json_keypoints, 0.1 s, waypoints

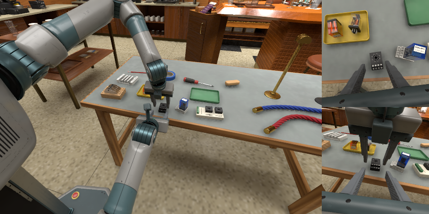R 469 407 51, 11 90 -42, 99 -12 0, 62. L 473 482 49, 4 35 -94, 99 -12 0, 62. Camera 526 -152 563, -7 77 -64, 100 8 -1
{"right": {"points": [455.3, 299.3, 101.7, 427.8, 412.2, 50.9, 509.4, 402.0, 50.7]}, "left": {"points": [468.0, 439.9, 161.7, 513.4, 476.7, 49.3, 432.5, 486.6, 49.4]}}

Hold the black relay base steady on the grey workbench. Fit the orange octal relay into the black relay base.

{"right": {"points": [455.7, 299.4, 101.4, 428.3, 412.4, 50.5, 509.9, 402.1, 50.4]}, "left": {"points": [423.5, 464.4, 190.8, 469.3, 524.6, 89.1, 388.0, 531.7, 89.5]}}
